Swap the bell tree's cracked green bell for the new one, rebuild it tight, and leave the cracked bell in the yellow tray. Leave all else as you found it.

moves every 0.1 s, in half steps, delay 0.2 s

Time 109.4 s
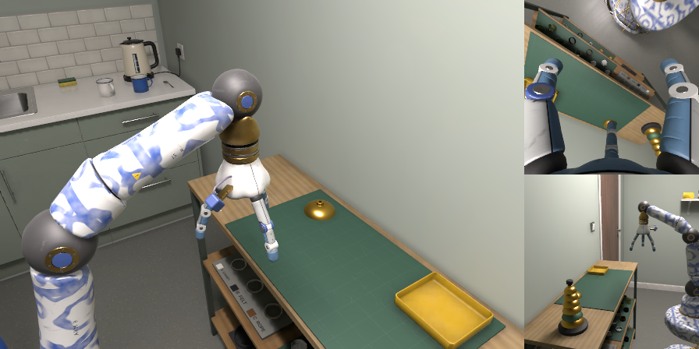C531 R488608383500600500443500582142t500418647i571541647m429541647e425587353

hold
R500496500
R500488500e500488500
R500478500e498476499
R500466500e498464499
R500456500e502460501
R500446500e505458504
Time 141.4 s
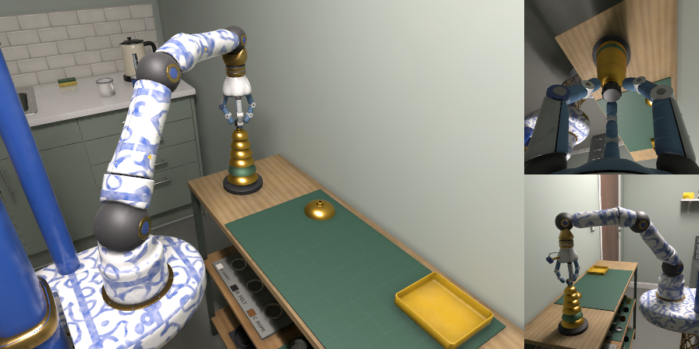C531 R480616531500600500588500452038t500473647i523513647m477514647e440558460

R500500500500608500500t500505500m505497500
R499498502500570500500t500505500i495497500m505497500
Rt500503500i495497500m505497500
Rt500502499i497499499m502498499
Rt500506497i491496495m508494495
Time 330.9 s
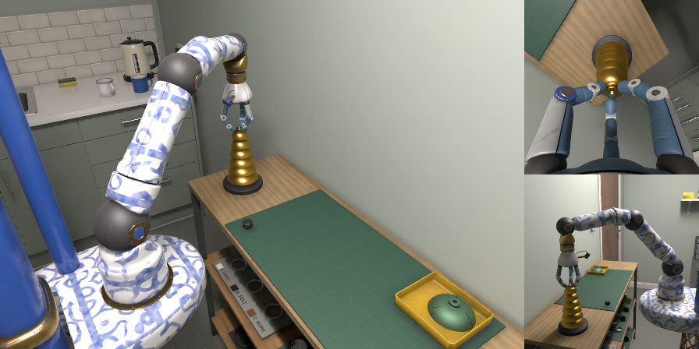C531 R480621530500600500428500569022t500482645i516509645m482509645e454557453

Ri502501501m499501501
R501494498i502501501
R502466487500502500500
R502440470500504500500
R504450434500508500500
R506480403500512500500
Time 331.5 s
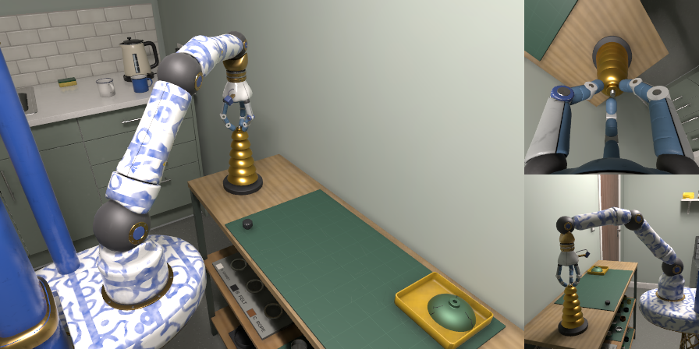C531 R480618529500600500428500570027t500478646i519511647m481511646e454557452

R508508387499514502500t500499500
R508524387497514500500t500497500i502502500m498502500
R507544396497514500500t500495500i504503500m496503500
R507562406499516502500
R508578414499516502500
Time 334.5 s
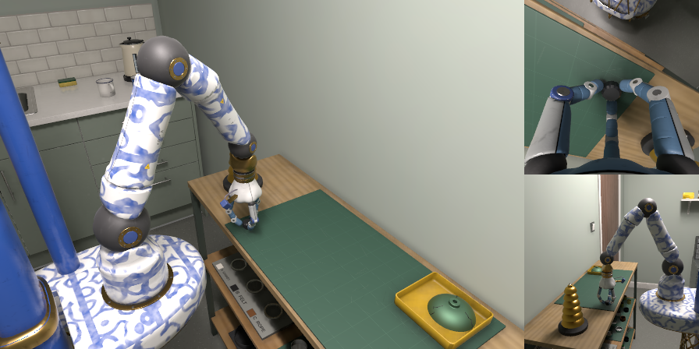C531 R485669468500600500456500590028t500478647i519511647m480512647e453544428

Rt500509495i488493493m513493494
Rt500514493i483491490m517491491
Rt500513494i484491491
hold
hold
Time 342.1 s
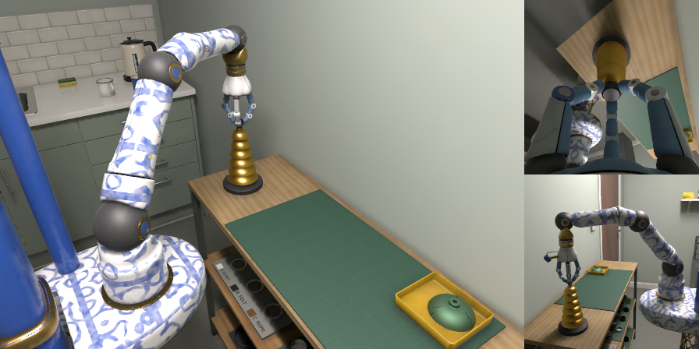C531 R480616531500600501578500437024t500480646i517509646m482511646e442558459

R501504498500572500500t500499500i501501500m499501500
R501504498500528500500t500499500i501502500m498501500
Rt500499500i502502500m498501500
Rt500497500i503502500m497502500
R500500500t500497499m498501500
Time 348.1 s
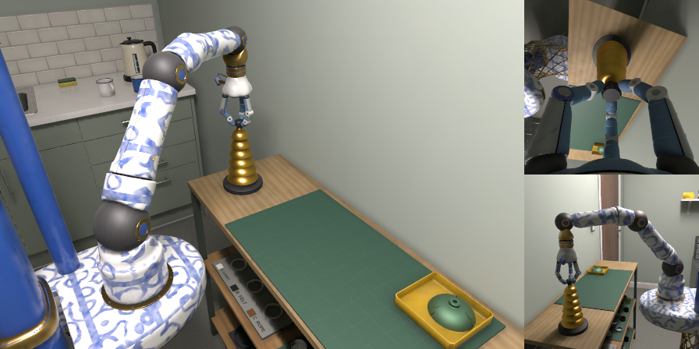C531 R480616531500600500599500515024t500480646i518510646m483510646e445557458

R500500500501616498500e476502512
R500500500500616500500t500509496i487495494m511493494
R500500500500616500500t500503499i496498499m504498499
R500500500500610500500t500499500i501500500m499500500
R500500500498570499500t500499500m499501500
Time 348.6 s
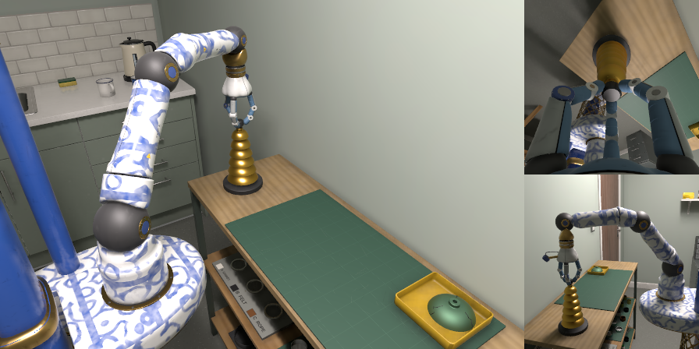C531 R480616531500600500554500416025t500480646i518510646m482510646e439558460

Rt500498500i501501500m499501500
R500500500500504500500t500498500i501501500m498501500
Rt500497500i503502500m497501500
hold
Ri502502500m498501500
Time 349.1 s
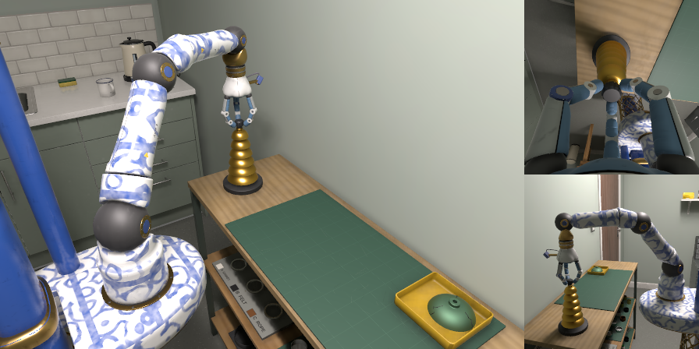C531 R480616531500600500515500401030t500476646i520511647m480512646e438559461

R501500498500492500500t500499500
R501500498500454500500t500499500i501501500m499501500
R500500500500412500500t500499500
R500498500500388500500
R500498500500384500500t500499500
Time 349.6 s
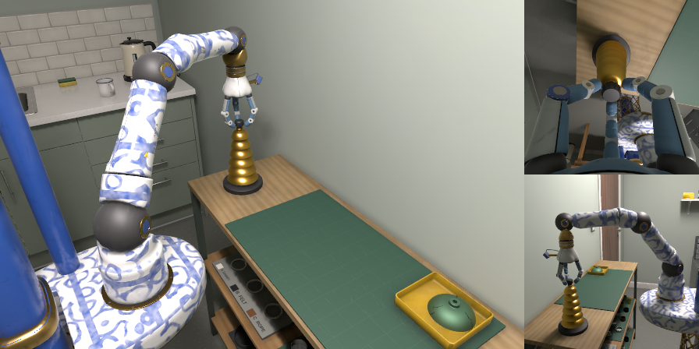C531 R480616531500600500536500407036t500474646i523513647m477513646e439558461

R500498500500384500500
R500500500500384500500
R500500500499382502500
R500500500499384502500
R500500500500384500500
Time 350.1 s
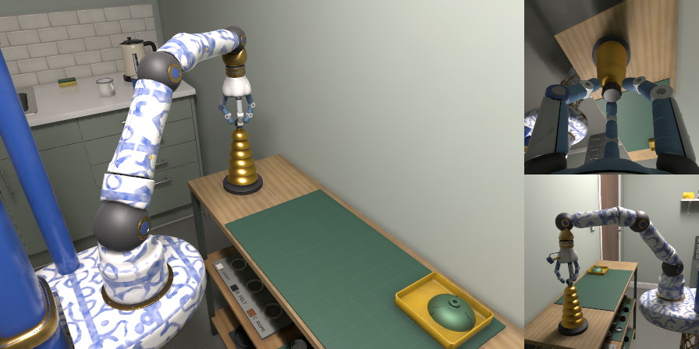C531 R480616531500600500599500484037t500473646i523513647m477513646e443557458

R501498498500384500500
R501498498500384500500
R500500500499384502500
R500500500500384500500
R500500500500386500500
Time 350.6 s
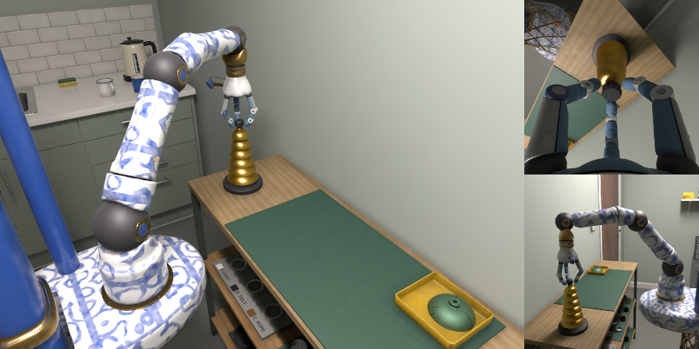C531 R480616531500600500571500571037t500473646i523513647m477513646e446557457

R500500500500386500500
R500500500499384502500
R500500500500384500500
R500500500500384500500
R498498499500384500500
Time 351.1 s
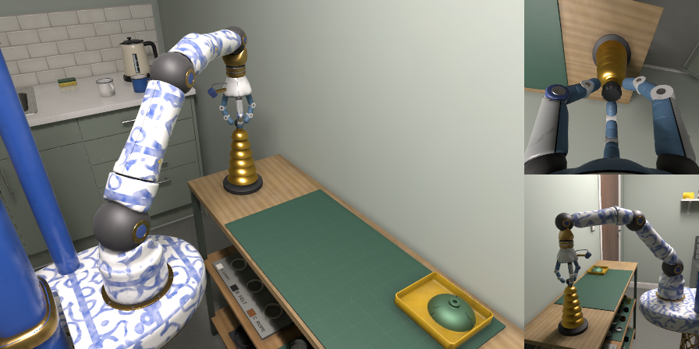C531 R480616531500600500475500597037t500473646i523513647m477513646e450558455

R500498500500384500500
R500500500500384500500
R500500500500384500500
R500500500500386500500
R500500500500386500500t500502500i497499500m502499500
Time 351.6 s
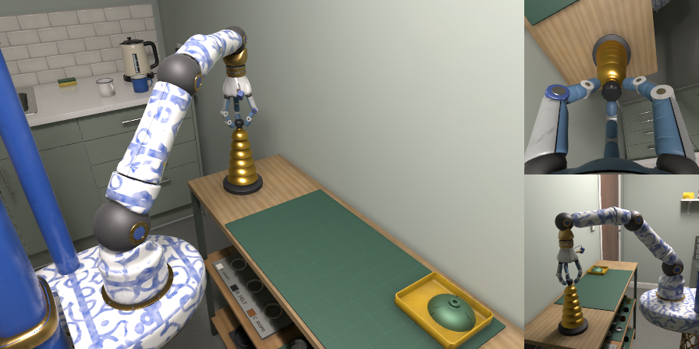C531 R480616531500600500401500516037t500473646i523513647m477513646e455559454

R500500500500384500500t500504500i495498500m504498500
R500498500500390500500
R500498500500430500500t500504500i495497500m504498500
Rt500504500i495497499m504498500
R500500500500496500500t500504500i500499499m504498500
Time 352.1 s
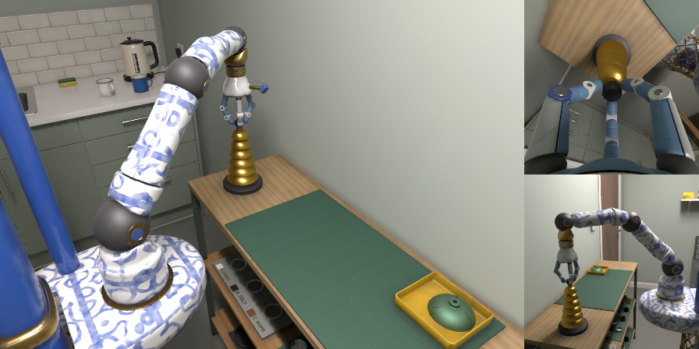C531 R480616531500600500427500431030t500476646i520512647m480512646e458560453

Rt500499500i498498499m501499500
Rt500504498i491494496m507496496
R500502500500508500500t500508496i486491494m511493494
R500500500500546500500t500509496m511494494
R500500500500588500500m512493494
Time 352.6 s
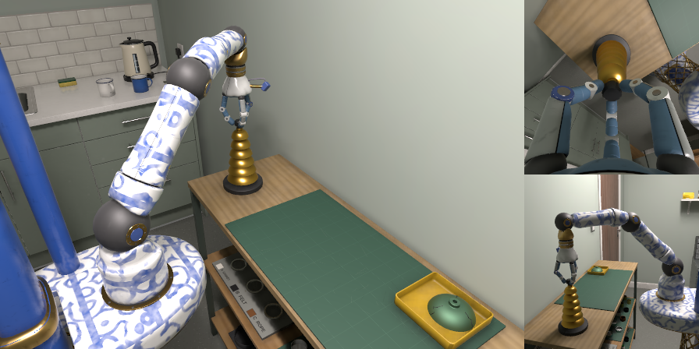C531 R480616531500600500436500423026t500479646i518511647m482510646e459560453

R500500500500612500500t500510496i485492492m513492493
R500500500500616500500t500511495i483491491m514491492
R500500500500616500500t500512495i483491491m515491492
R500500500500616500500
R500500500500616500500
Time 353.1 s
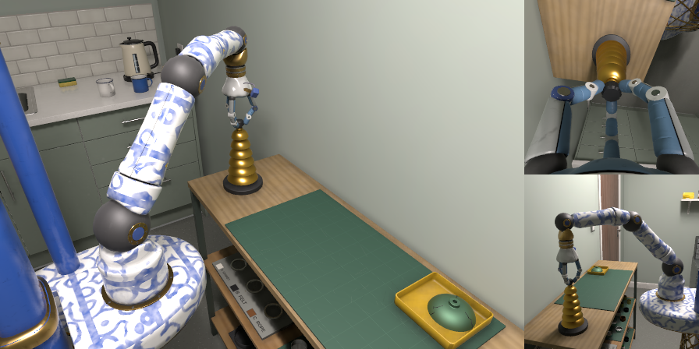C531 R480616531500600500400500496024t500479646i517510646m483510646e456559454

R500500500500616500500
R500500500500616500500
R501500498500616500500
R500500500500616500500
R500500500500618500500
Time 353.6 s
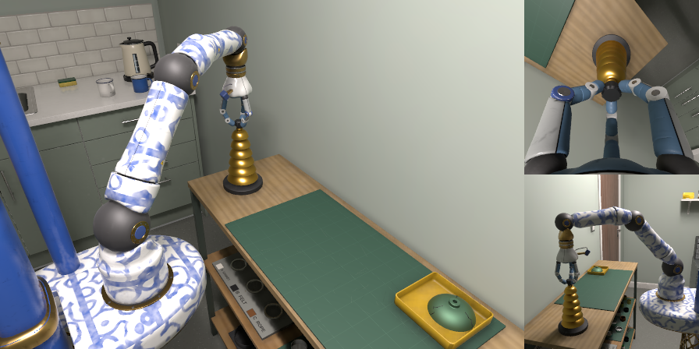C531 R480616531500600500455500589024t500480646i517510646m483510646e451558455

R500500500500616500500
R500500500500616500500
R500500500500616500500
R500500500500616500500
R500500500500616500500
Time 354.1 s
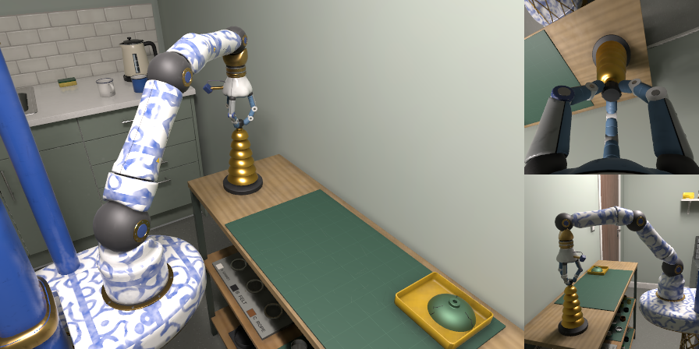C531 R480616531500600500546500589024t500480646i517510646m483510646e448557456

R500500500500616500500
R500500500498616499500
R500500500498616499500
R500500500501616498500
R500500500501616498500
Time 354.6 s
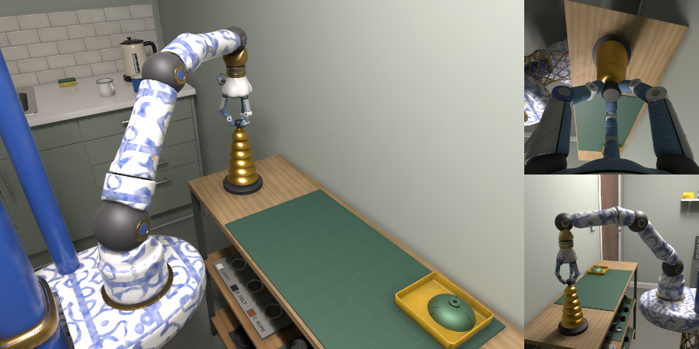C531 R480617531500600499600500494024t500479646i517510646m483510646e444558459

R500500500500616500500
R500500500500616500500t500509496i488493494m511493494
R500500500500616500500t500503499i496498499m504498499
R500500500500608500500t500499500i501500500m499500500
R500500500500570500500t500499500i501500500m499500500
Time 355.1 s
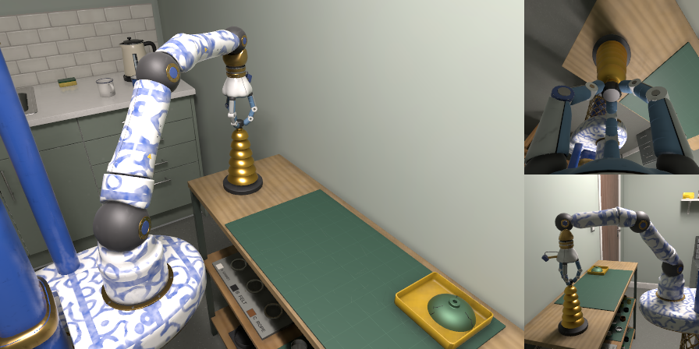C531 R480617531500600500554500416024t500479646i517510646m483510646e441558460

Rt500498500i501501500m499500500
Rt500498500i501501500m498501500
Rt500497500i503502500m497501500
Rt500498500
Ri503502500m498501500
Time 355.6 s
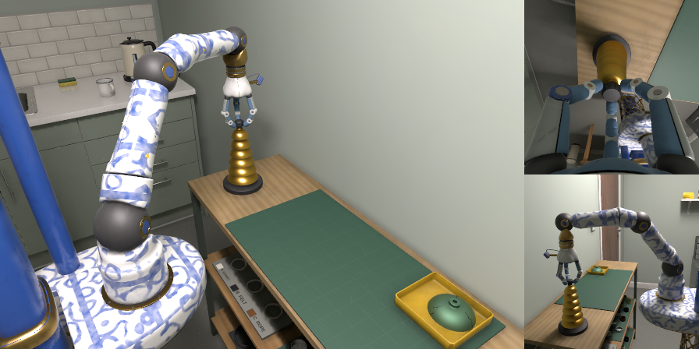C531 R480617531500600500516500401031t500476646i520512647m480512646e439558461

R500500500498492499500t500499500m498501500
R500500500498454499500t500499500
R500500500500412500500t500499500m499501500
R501498498502388501500
R501498498500386500500
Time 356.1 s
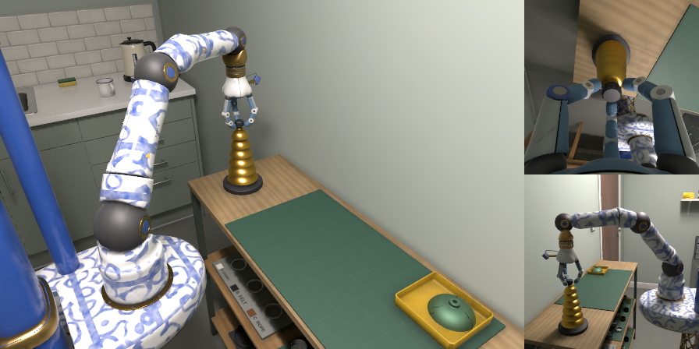C531 R480617531500600500546500411037t500474646i523514647m477513646e440558460

R500500500500384500500t500499500
R499500502500384500500
R500498500500384500500
R500498500499384502500
R501500498499384502500e510500497
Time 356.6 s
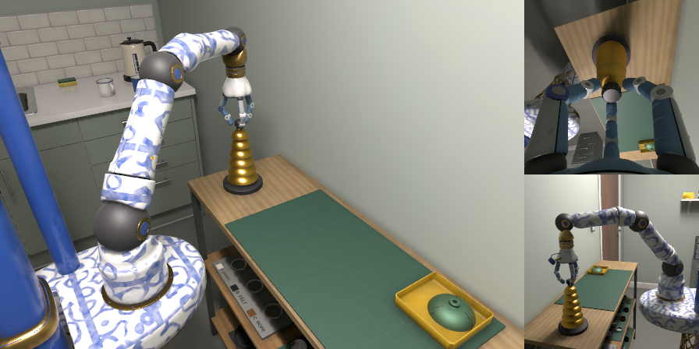C531 R480617531500600500599500484038t500473646i523514647m477513647e443557458

R501500498500384500500
R498500499500384500500
R500500500500384500500
R502500501499384502500
R500500500499386502500
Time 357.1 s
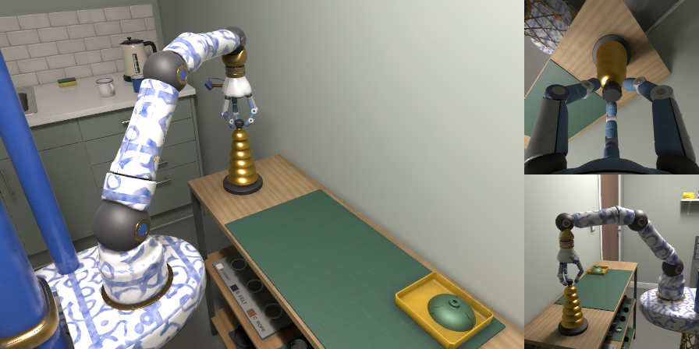C531 R480617531500600500554500584038t500473646i523514647m477513647e447557456

R500500500500384500500
R500500500500384500500
R500498500500384500500
R500500500500384500500
R500498500500384500500
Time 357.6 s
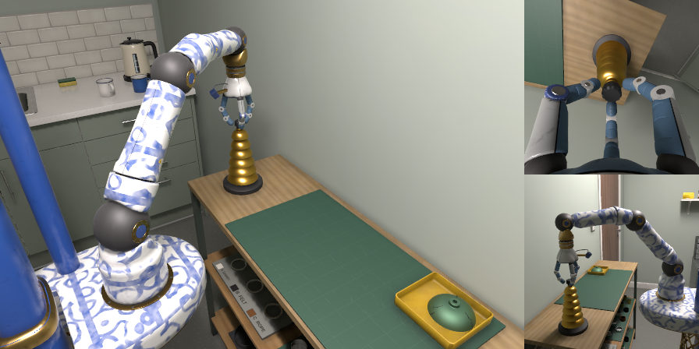C531 R480617531500600500465500594038t500473646i523514647m477513647e450557455

R500498500500386500500
R500500500500384500500
R498500499500384500500
R498500499500384500500
R500500500500384500500t500502500i497498500m502499500
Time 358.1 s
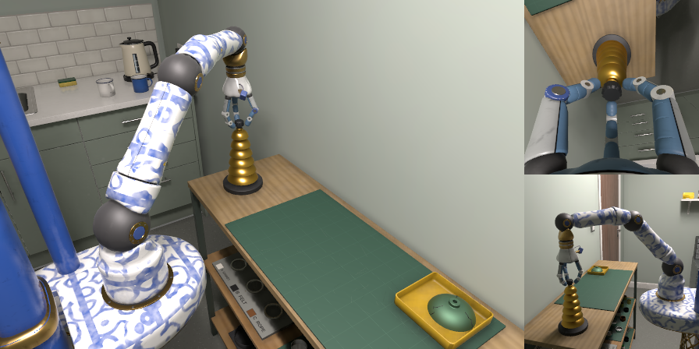C531 R480617531500600500400500506038t500473646i523514647m477513647e455558454

R500500500500384500500t500504500i495497500m504498500
R501498498500392500500
R500498500500430500500t500504500i495497499m504498500
R500500500t500504500i495497499m504497500
R500500500500496500500t500504501i499499500m504497500
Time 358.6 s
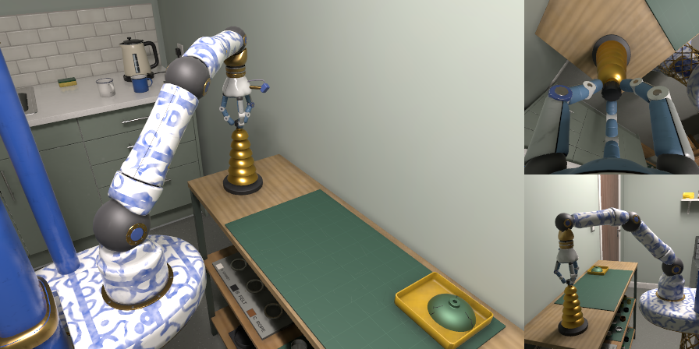C531 R480616531500600500435500424029t500477646i519511647m481511647e458560453

R500500500t500500499i498498499m501499499
Rt500505497i492495496m507496496
Rt500509496i487492493m512494494
hold
R500500500500526500500t500508497
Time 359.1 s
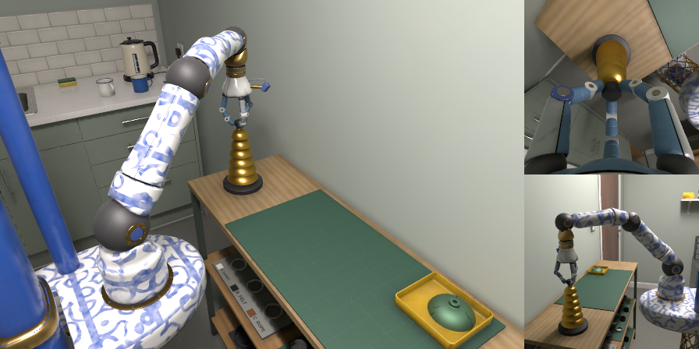C531 R480617531500600500436500423026t500479646i518511647m482510646e459560453

R500500500500570500500
R500500500500602500500
R500500500500614500500t500509496i486492493m512493494
R500500500500616500500t500510495i484492492m513491493
R500500500500618500500t500511495i483491491m515491492
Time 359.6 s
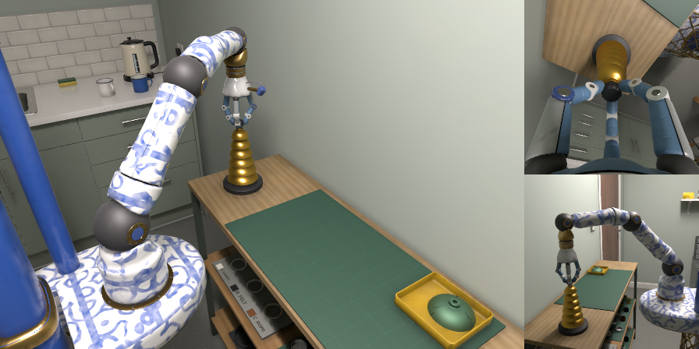C531 R480617531500600500406500465025t500479646i518510646m483511646e457559453

R500500500500616500500
R500500500500616500500
R500500500500616500500
R500500500500616500500
R500500500500616500500
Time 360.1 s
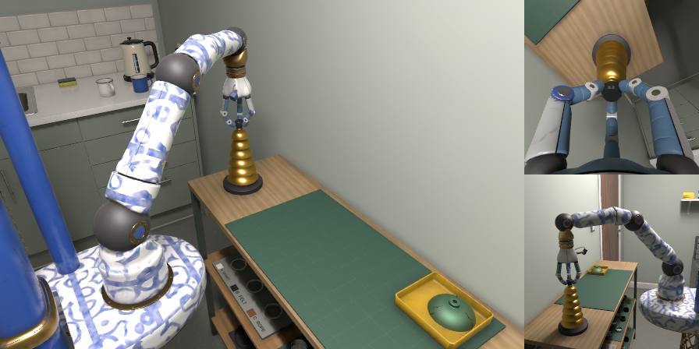C531 R480617531500600500430500572024t500480646i517510646m483510646e452558455

R500500500500616500500
R500500500500616500500
R500500500500616500500
R500500500500616500500
R498500499500616500500
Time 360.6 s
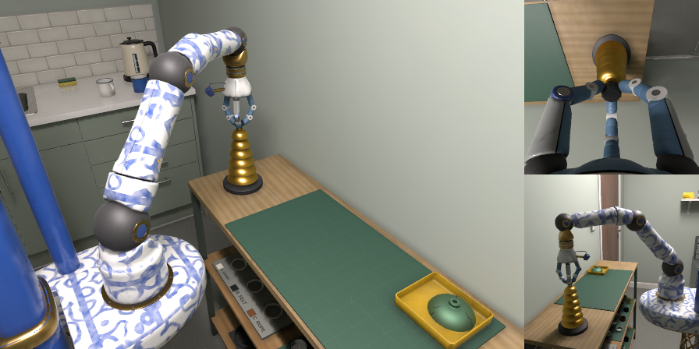C531 R480617531500600500517500599024t500479646i517510646m483510646e449557456

R500500500500614500500
R500500500500616500500
R500500500500616500500
R500500500501616498500
R500500500501616498500
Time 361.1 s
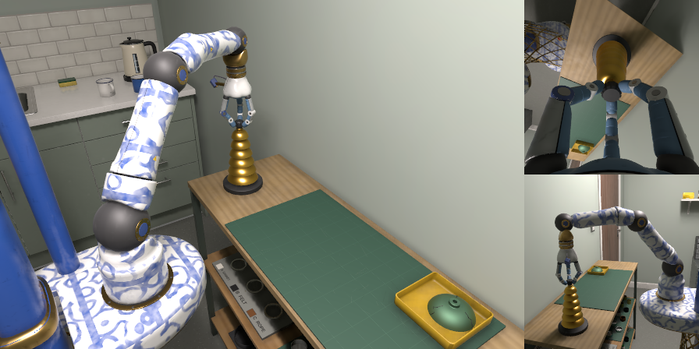C531 R480617531500600500594500535024t500480646i517510646m483510646e445557458

R500500500500616500500
R500500500500616500500
R500500500500616500500
R500500500500616500500t500506498i492495497m508495497
R500500500500616500500t500499500i500499500m500499500
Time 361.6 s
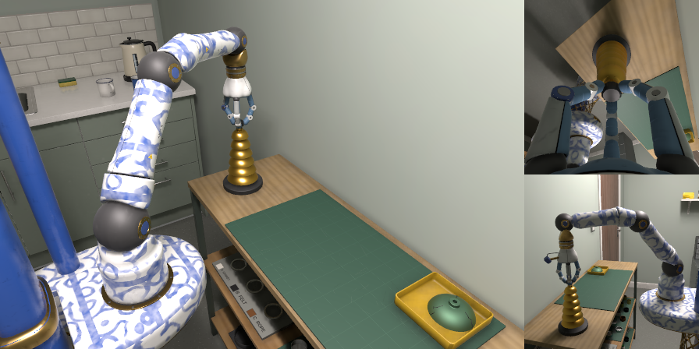C531 R480617531500600500578500437024t500480646i517510646m483510646e442558459

R500500500498592499500i501500500m499500500
R500500500498548499500t500498500i501501500m499501500
Ri501502499m498501499
Rt500497500i502502500
Rm498501500
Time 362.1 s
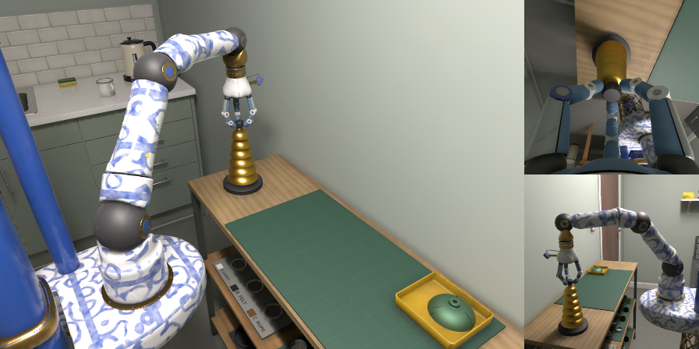C531 R480617531500600500516500401029t500477646i520511647m481512647e439558461

Ri503502500m497501500
R500500500500476500500t500499500
R500500500500434500500t500499500m498501500
R500500500500402500500
R500500500502392501500
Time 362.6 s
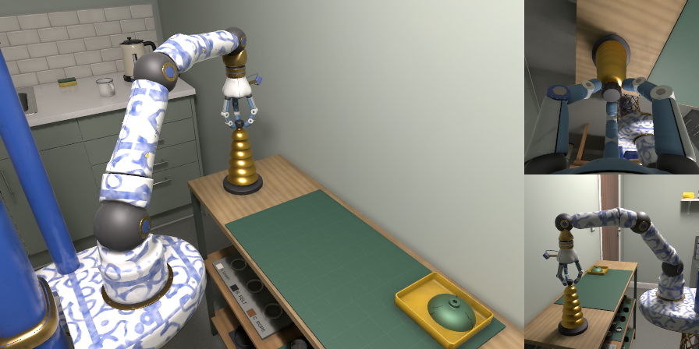C531 R480617531500600500528500404035t500474646i523513646m478513646e439558461

R500500500502390501500
R501498498500390500500
R500498500500390500500t500499500
R500498500500390500500
R500500500500390500500
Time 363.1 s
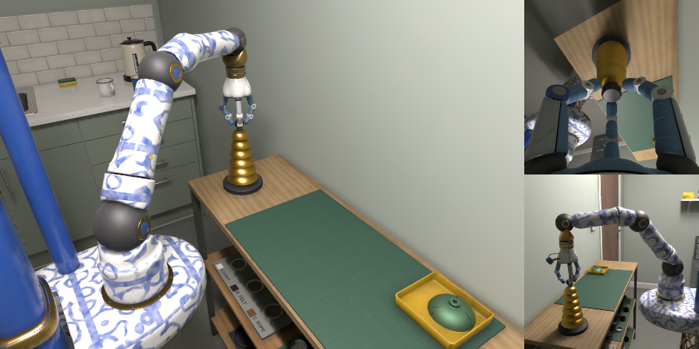C531 R480617531500600500598500478037t500474646i523514646m477513646e443557458

R500500500499388502500
R500500500499390502500
R500500500500390500500
R500500500500390500500
R500500500500390500500e507502498
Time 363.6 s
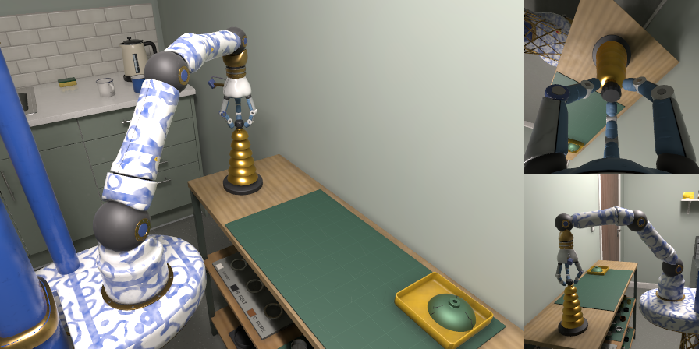C531 R480617531500600500578500562037t500473646i523514646m477513646e446557457

R500500500500390500500
R498498499500390500500
R501498498500390500500
R500500500500390500500
R500500500500390500500
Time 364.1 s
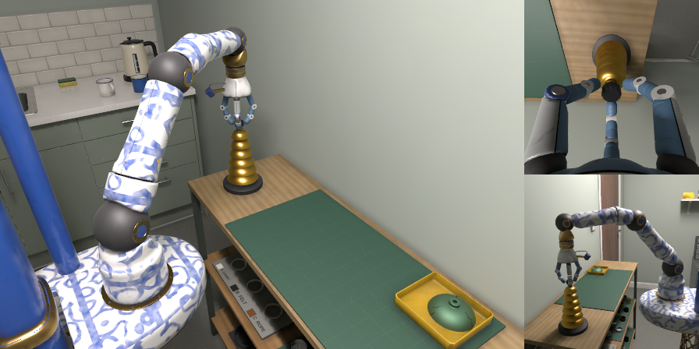C531 R480617531500600500480500598037t500473646i523514646m477513646e449557455

R500500500500390500500
R500500500500390500500
R500500500500390500500
R500500500500390500500
R500500500500388500500
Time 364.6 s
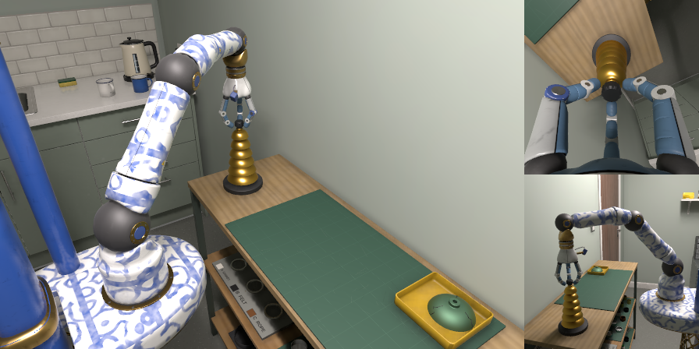C531 R480617531500600500407500537037t500473646i523514646m477513646e453558454

R498498499500390500500
R500498497500390500500
R500500500500390500500t500504500i497498500m503498500
R502500501501390498500
R500500500501414498500i497498500
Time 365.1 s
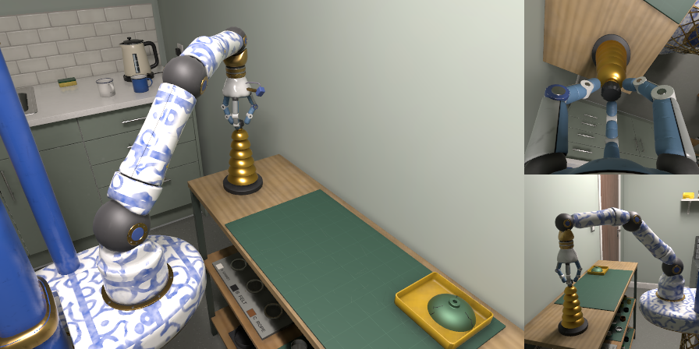C531 R480617531500600500413500451037t500473646i523514646m477513646e457559453

R498498499500456500500t500504500i496498500m503498500
R500500500i496498500m503498500
Rt500504500i496498500
Rt500501500i499499499m501500500
R500500500500526500500t500510496i486491493m513492494
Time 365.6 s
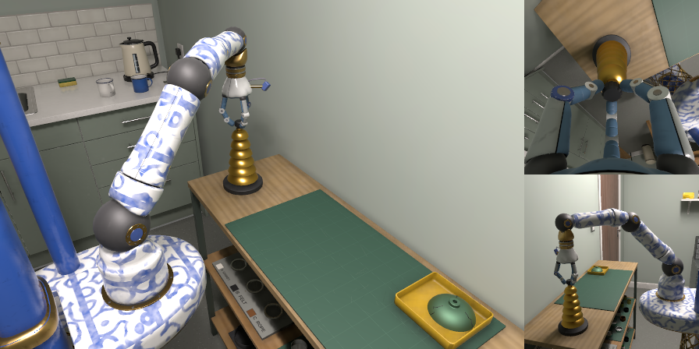C531 R480617531500600500447500415027t500479646i519512647m481511646e459560453

R500500500500570500500t500520490i475485484m525486485
R500500500500602500500t500525486i469482478m530482478
R500500500500614500500t500522488i472484481m526484481
R500500500500616500500t500524486i469483478m528482479
R500500500500616500500
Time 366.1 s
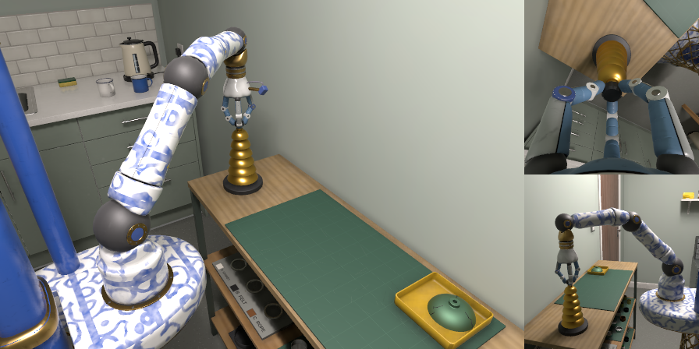C531 R480617531500600500412500453023t500481646i518510646m484510646e457559453

R500500500500616500500
R500500500500616500500
R498500499500616500500
R498500499500616500500
R500500500500616500500
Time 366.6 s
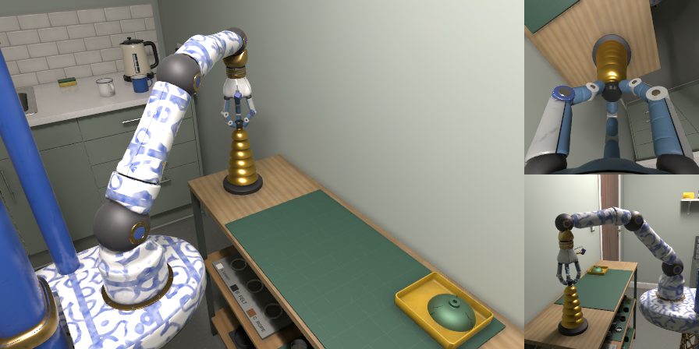C531 R480617531500600500415500553023t500481645i517510646m484510645e453558454

R500500500500616500500
R500500500500616500500
R500500500500616500500
R500500500500616500500
R500500500500616500500
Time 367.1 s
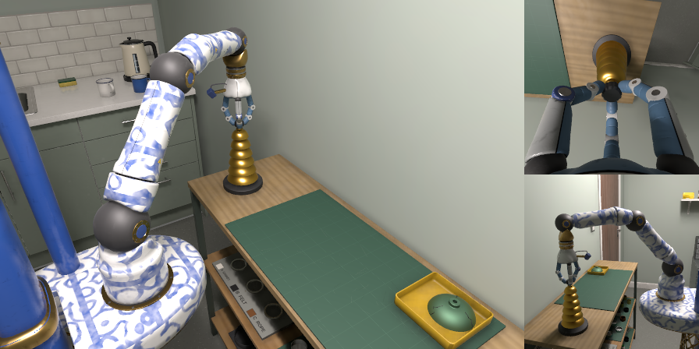C531 R480617531500600500514500599023t500481645i517510646m484510645e449557456

R500500500500616500500
R500500500500616500500
R500500500500602500500
R500500500500574500500
R500500500501552498500
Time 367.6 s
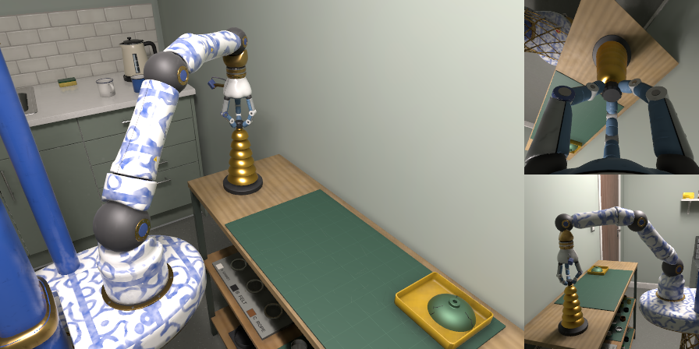C531 R480617531499600500591501541023t500481645i517510646m484510645e445557458

R500500500500544497500t500521489i472485482m525482482
R500500500500544500500t500516492i478489487m519485487
R500500500500544500500
R500500500500544500500
R500500500500542500500
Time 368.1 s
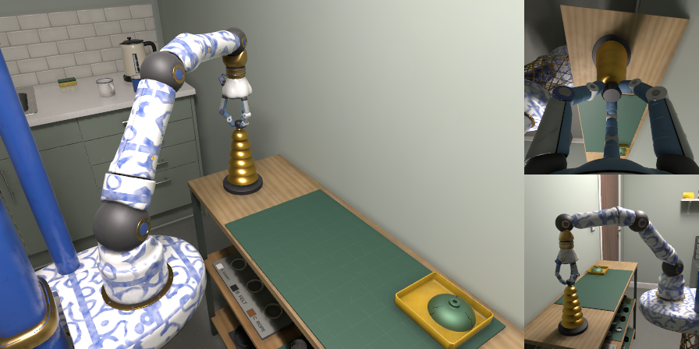C531 R480617531500600500600500499023t500480646i517510646m483510646e443557458

R500500500500544500500
R500500500500544500500
R500500500500544500500
R500500500500544500500t500518491i476488486m521485486
R500498500500544500500t500521489i473487483m524483483
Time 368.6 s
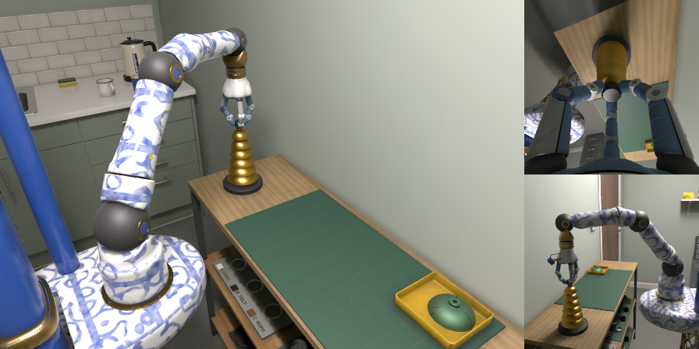C531 R480617531500600500593500464023t500480646i517510646m483510646e442557459

R500500500500544500500t500523487i471485480m526482480
R500500500500544500500t500524487i470484479m528481479
R500498500500544500500
R500498500500544500500i469485479m527480479
R500498500500544500500
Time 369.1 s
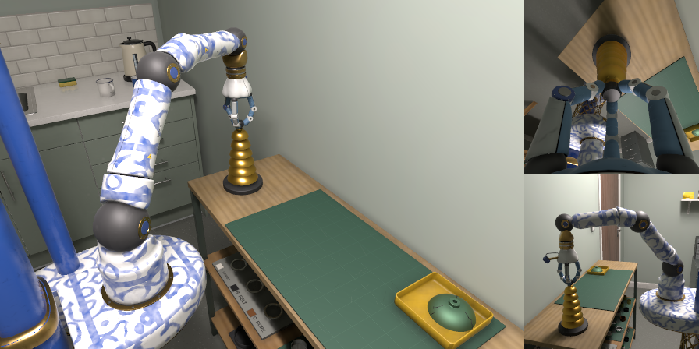C531 R480617531500600500570500428023t500480646i517509646m484510645e441558460

R500498500500544500500
R500498500498544499500
R500498500498544499500
R502498501500544500500
R500498500500544500500
